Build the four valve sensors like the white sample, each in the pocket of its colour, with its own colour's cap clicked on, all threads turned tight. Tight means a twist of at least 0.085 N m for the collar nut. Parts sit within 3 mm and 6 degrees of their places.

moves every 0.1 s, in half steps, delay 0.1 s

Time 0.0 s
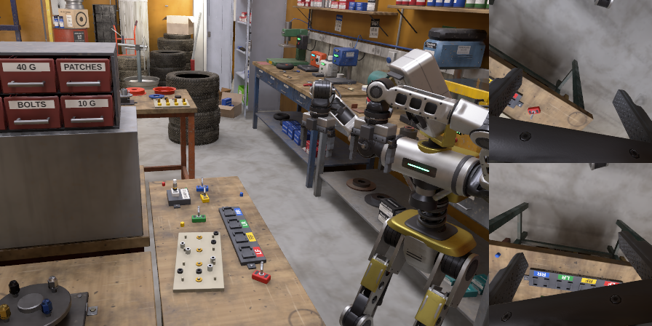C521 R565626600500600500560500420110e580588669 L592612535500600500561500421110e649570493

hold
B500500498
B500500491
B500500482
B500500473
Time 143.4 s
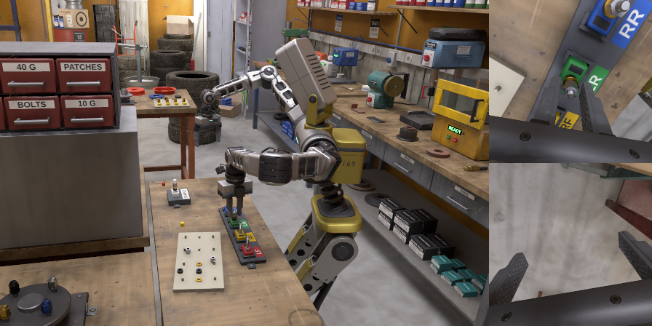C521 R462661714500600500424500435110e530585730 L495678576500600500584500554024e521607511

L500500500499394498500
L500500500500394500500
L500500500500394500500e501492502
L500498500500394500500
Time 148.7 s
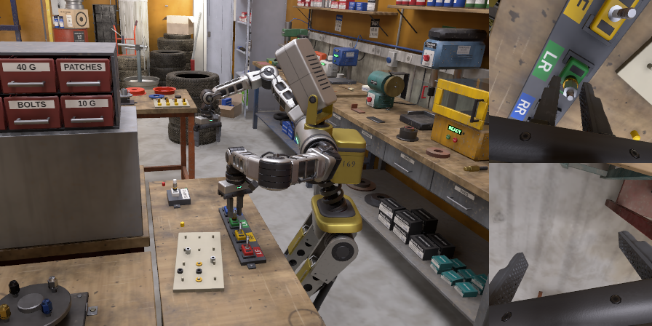C521 R462661714500600500424500435110e530585730 L495678576500600500416500446024e521609510

L500500500500400500500e499498503
L500500500500396500500
L500500500500394500500e499496503
L499500498500394500500
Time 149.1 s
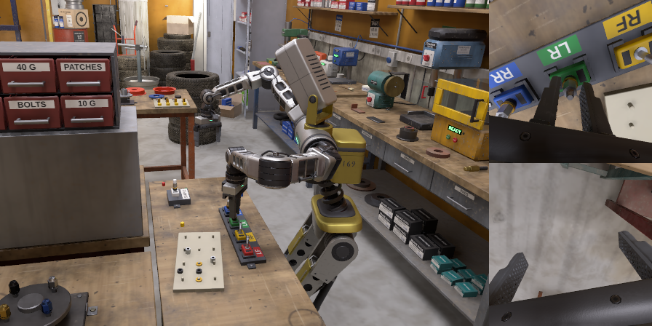C521 R462661714500600500424500435110e530585730 L495678576500600500471500404024e521609510

L500500500500394500500e501492502
L500500500500394500500
L500500500500394500500
L500500500500394500500e500494500
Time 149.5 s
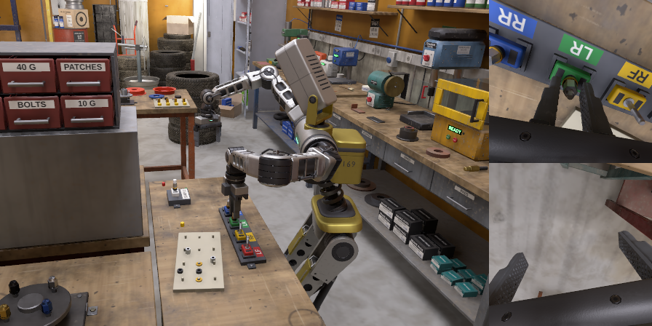C521 R462661714500600500424500435110e530585730 L495678576500600500550500413024e521608511

L500500500500394500500
L500500500500396500500
L500500500500396500500e501494502
L500500500500394500500
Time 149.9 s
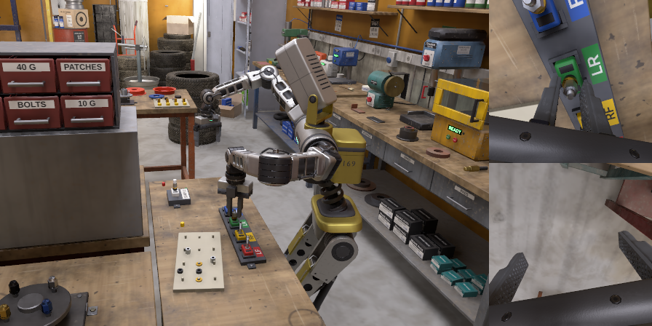C521 R462661714500600500424500435110e530585730 L495678576500600500597500475024e521607511

L500500500500394500500
L500500500500394500500e501494502
L500500500500394500500
L500500500500396500500
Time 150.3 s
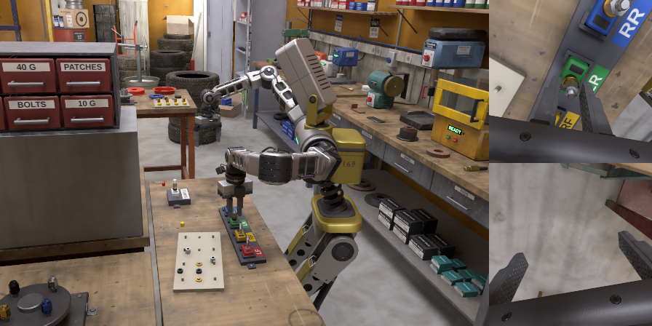C521 R462661714500600500424500435110e530585730 L495678576500600500590500544024e521606511

L500500500500396500500e499494503
L500500500499394498500
L500500500499394498500
L500500500500394500500e503492501
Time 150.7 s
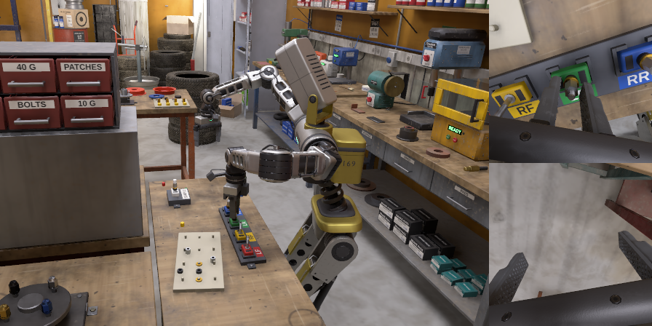C521 R462661714500600500424500435110e530584730 L495678576500600500530500595024e521605511

L500500500500394500500
L501500502500396500500
L500500500500396500500
L500500500500402500500e500492504
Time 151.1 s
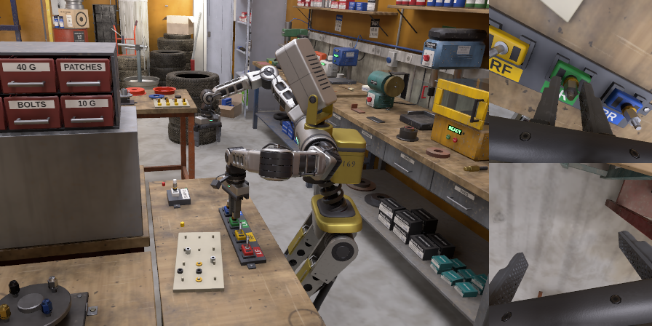C521 R462661714500600500424500435110e530585730 L495678576500600501444500583024e521604511

L500500500499438498500
hold
hold
L500500500500500500476
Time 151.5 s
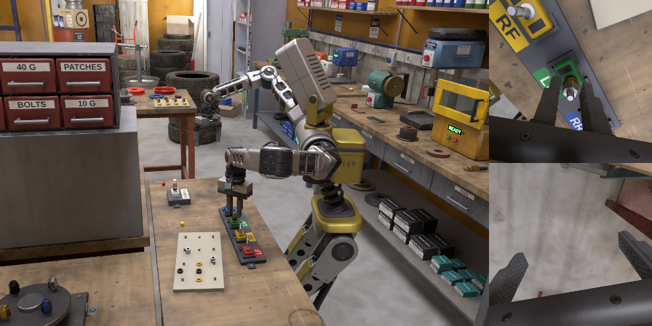C521 R462661715500600500424500435110e530585730 L495678576500600500412500548024e521603512

hold
hold
hold
L500500500500502500500
L500500500500516500500
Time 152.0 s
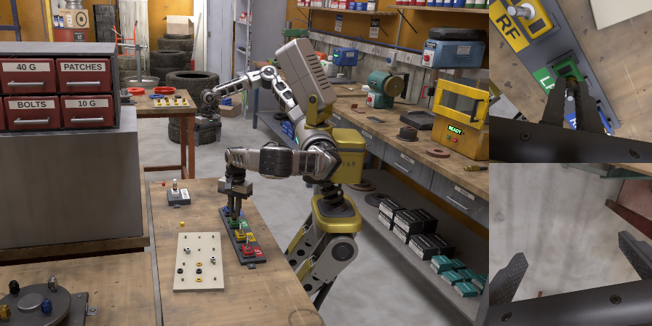C521 R462661714500600500424500435110e530585730 L495678576500600500412500548013e521603512

L500502500500536500500
L500502500501568502500
L500502500501596502500
L500502500500606500500e498502501
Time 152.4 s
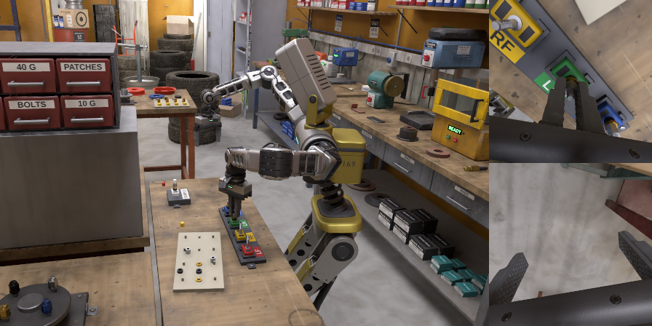C521 R462661714500600500424500435110e530585730 L495678576500600500424500564013e521604512

L500502500500608500500
L500502500500610500500
L499502498500610500500e499506498
L499502498502608499500
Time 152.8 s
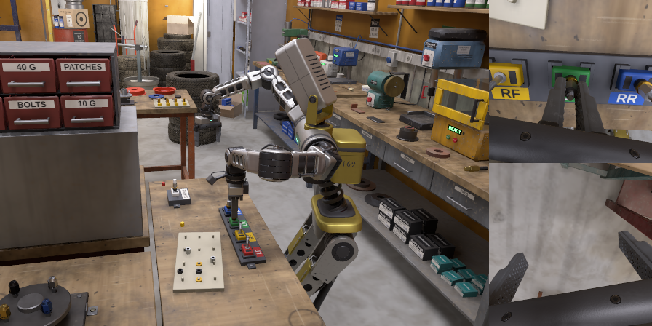C521 R462661714500600500424500435110e530585730 L495678576500600500504500600013e521605512

L500502500502608499500e501502497
L500502500501610502500
L500502500501610502500
L499502498500610500500e501504497
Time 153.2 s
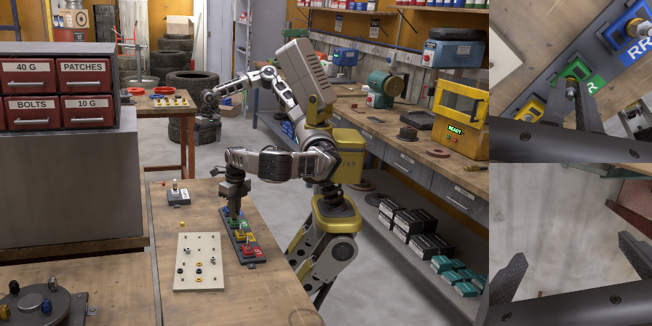C521 R462661714500600500424500435110e530585730 L495678576500600500577500564013e521606511

L499502498500610500500
L500502500500608500500
L500502500500608500500e498502501
L500500500500610500500
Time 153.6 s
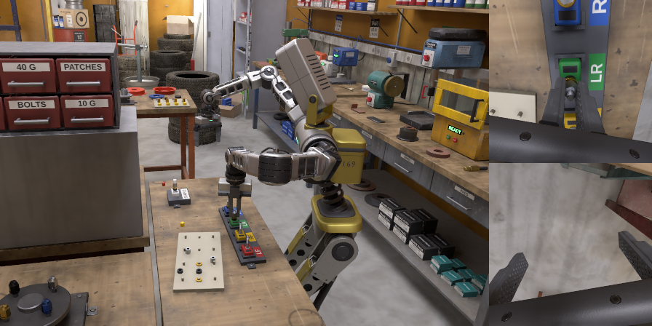C521 R462661715500600500424500435110e530585730 L495678576500600500599500486013e521607511

L499500498500610500500
L499500498500610500500e503502496
L500500500500610500500
L500500500500610500500
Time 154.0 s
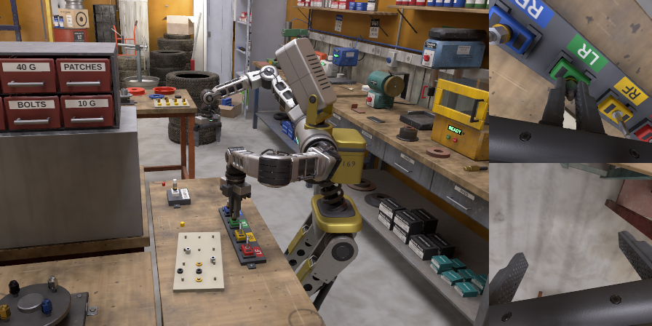C521 R462661714500600500424500435110e530585730 L495678576500600500556500417013e521608511

L500500500500608500500e500500500
L499500498500608500500
L499500498500604500500
L499500498500566500500
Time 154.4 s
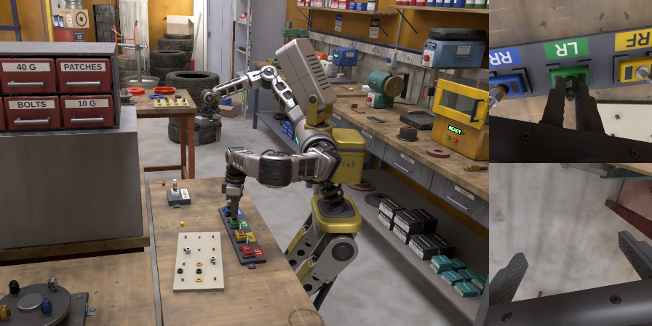C521 R462661714500600500424500435110e530585730 L495678576500600500477500403013e521608510

hold
hold
L500502500498502501500
hold
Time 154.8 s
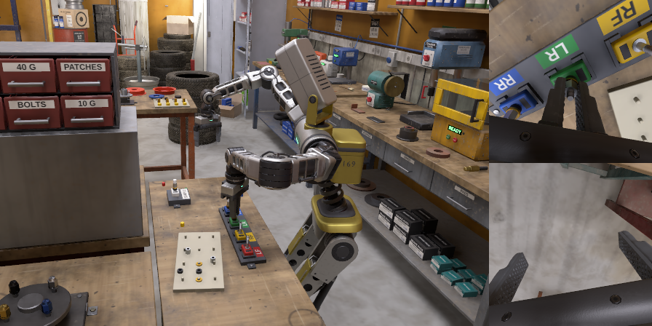C521 R462661715500600500424500435110e530585730 L495678576500600501451501413014e521609510

hold
L499500498500502500515
hold
hold
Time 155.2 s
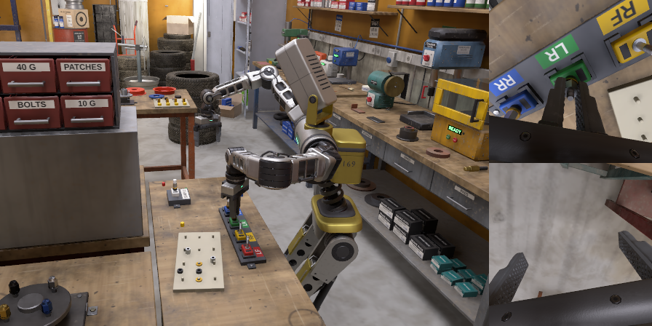C521 R462661714500600500424500435110e530585730 L495678576500600500451500413015e521609510

hold
L501496502
L501468502
L499438498500498500500e513472498
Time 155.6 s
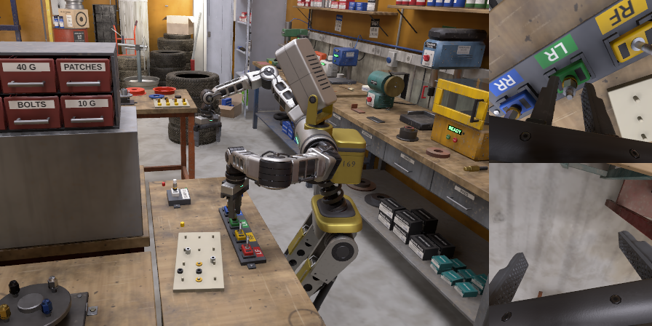C521 R462661714500600500424500435110e530585730 L495677576500600500450500413029e521609510

L491424486500494500500e523470491
L484428472500488500500e527480487
L471454449500476500500e533496480
L461482428500466500500
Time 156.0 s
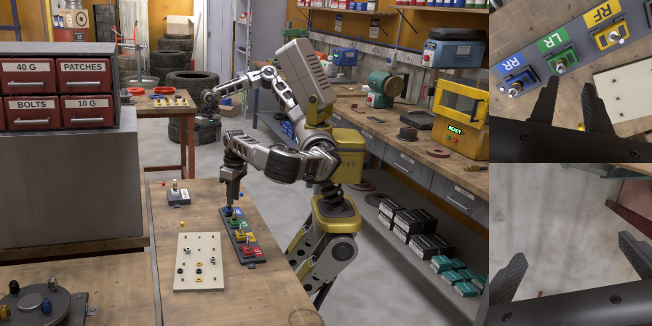C521 R462661714500600500424500435110e530585730 L493662572499600500457500410029e526604508

L457502419500462500500
L454514418498462501500
L454522418497462499500
L454524418499462498500
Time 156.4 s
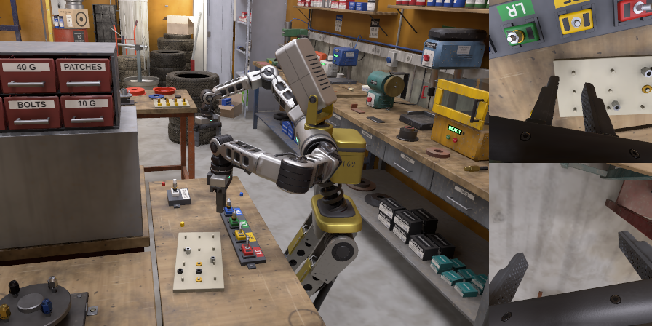C521 R462661714500600500424500435110e530585730 L483663554499600500484500401029e533608503

L456524417500462500500
L456524417498464501500e512510492
L454522418498464501500e502502499
L453522420499462503500
